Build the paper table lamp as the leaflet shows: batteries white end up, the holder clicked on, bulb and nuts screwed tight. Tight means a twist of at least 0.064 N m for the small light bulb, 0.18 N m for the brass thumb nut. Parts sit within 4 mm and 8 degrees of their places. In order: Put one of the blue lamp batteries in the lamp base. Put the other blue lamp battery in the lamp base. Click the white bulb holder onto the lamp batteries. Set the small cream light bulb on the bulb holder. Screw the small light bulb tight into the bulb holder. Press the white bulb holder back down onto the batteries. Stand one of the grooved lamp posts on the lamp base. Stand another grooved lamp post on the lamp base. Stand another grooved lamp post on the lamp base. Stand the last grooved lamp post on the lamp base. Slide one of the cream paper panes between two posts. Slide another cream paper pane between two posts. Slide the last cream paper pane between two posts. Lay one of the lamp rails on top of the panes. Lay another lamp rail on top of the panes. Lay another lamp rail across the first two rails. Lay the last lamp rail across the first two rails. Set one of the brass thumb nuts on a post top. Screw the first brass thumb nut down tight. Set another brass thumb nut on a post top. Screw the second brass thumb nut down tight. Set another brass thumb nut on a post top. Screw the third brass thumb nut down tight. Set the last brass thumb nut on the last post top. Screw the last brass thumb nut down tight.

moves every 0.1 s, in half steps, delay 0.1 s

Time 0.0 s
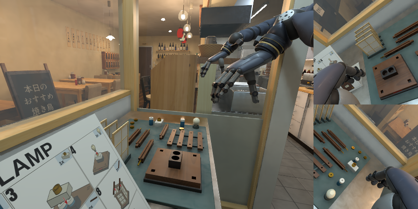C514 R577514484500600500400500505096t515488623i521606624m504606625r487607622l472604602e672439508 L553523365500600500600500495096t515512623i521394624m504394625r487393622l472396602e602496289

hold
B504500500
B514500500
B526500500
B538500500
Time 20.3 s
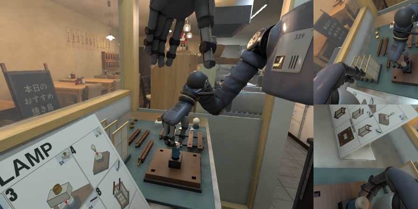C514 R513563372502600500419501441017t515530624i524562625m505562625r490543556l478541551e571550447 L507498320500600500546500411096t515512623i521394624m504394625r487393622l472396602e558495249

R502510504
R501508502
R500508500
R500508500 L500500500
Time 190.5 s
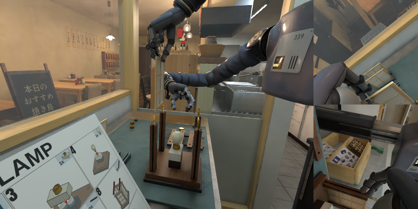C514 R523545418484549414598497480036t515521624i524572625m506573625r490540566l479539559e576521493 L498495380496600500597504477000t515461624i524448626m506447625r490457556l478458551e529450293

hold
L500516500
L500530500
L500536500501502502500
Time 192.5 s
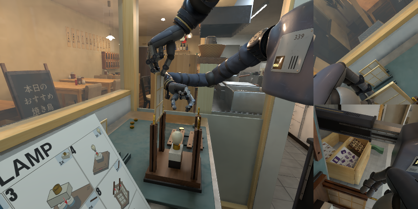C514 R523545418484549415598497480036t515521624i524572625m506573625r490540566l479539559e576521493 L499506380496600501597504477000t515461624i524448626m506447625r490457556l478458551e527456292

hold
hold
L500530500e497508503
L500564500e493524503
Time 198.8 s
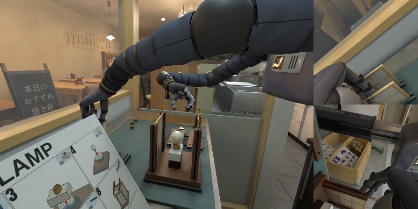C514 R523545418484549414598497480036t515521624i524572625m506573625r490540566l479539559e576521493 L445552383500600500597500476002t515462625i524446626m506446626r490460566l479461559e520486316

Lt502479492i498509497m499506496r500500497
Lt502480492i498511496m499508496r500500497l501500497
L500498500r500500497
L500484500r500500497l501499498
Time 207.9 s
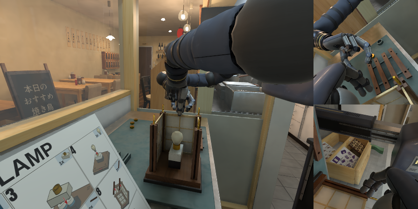C514 R523545418484549414598497480036t515521624i524572625m506573625r490540566l479539559e576521493 L518539392501600504485504401020t515471625i524436626m506436625r490460565l478461559e526492289

L477458497502468495500
L468468497502466495500
L452480495502466495500
L434490494502466495500
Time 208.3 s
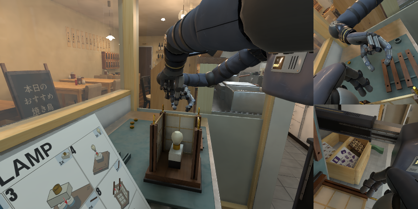C514 R523545418484549415598497480036t515521624i524572625m506573625r490540566l479539559e576521493 L512531391504600506510506401020t515471625i524436626m506436625r490460566l479461560e526485286

L421498494502464495500
L414500494503464497500e497494508
L413500493503464497500e496494511
L413500493503464497500e494496516
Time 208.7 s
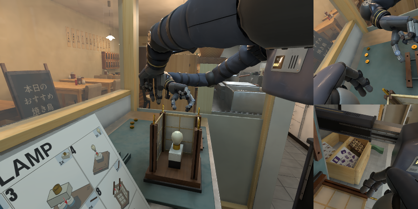C514 R523545418484549415598497479036t515521624i524572625m506573625r490540566l479539559e576521493 L494530390506599509536506407020t515471625i524436626m506436625r490460566l479461560e526484287

L415502492500464496500e492498521
L416502494500464496500e490494526
L416504494503466497500e492498526
L418506493503466497500e493500527
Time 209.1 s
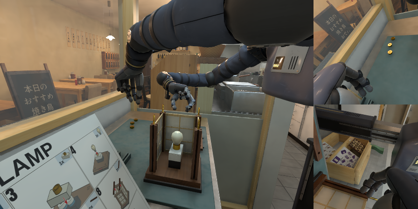C514 R523545418484549415598497480036t515521624i524572625m506573625r490540566l479539559e576521493 L475530388507599512561505421020t515471625i524436626m506436625r490460566l479461560e524484292

L421512494503464497500e492500532
L422514493501464497500
L423516495501464497500
L425520494503464497500
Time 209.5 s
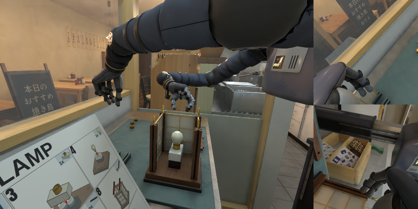C514 R523545418484549415598497480036t515521624i524572625m506573625r490540566l479539559e576521493 L457533387507598516580504440020t515471625i524436626m506436625r490460566l479461560e522484299

L427522493503464497500
L428524495500464496500
L433524497500466496500
L442522497501470497500
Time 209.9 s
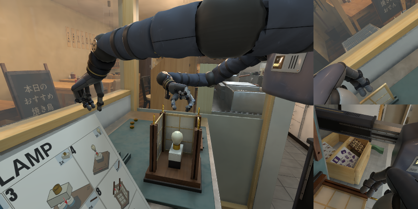C514 R523545418484549415598497479036t515521624i524572625m506573625r490540566l479539559e576521492 L441538386507598519593501464020t515471625i524436626m506436625r490460566l479461560e520486312

L459518496500478500500
L482508499
hold
hold
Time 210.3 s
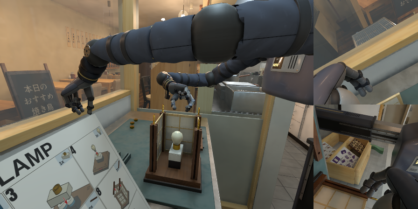C514 R523545418484549414598497480036t515521624i524572625m506573625r490540566l479539559e576521492 L434541385505598520597500476020t515471625i524436626m506436625r490460566l479461560e521488323

hold
L502524499t500498500i500502500m500502500
L504548500
L504554500i500501500m500501500
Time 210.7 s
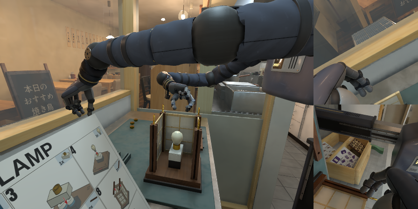C514 R523545418484549414598497480036t515521624i524572625m506573625r490540566l479539559e576521492 L434544385505598520597500476018t515470625i524437626m506437625r490460566l479461560e521489323

L502544499
L502524499
L502508499
hold
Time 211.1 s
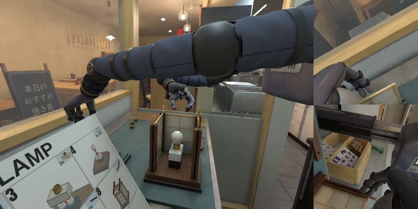C514 R523545418484549415598497480036t515521624i524572625m506573625r490540566l479539559e576521492 L435552385505598520597500476017t515469625i524437626m506437625r490460566l479461560e522494324

hold
Lt500495500i500505500m500504500
Lt500494500i500506500m500505500
Lt500494500i500506500m500505500
L500498500t500494500i500506500m500505500
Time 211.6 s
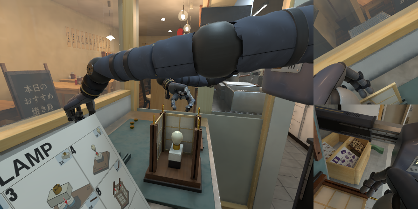C514 R523545418484549415598497480036t515521624i524572625m506573625r490540566l479539559e576521492 L435552385505598520597500476010t515465625i524441626m506440625r490460566l479461560e522494324

Lt500494500i500506500m500505500
Lt500495499i500506499m500505500
Lt500497499i499503499m500501500
Lt501489496i498505498m500503498r500500499l500500499
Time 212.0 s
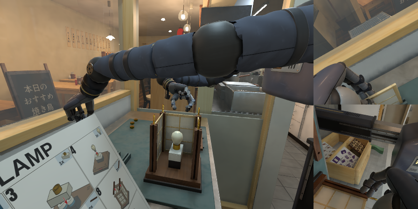C514 R523545418484549415598497480036t515521624i524572625m506573625r490540566l479539559e576521492 L435552385505598520597500476001t515462625i525446626m506445626r490460566l479461560e522494324

Lt502482494i498508497m500505497r500500497l501500497
Lt502478491i498511495m499508495
L500498500t502479492r500500497l501499497
L500486500r500500497l501500497e499486494
L500470500i496511496r500500497l500500498e496478491
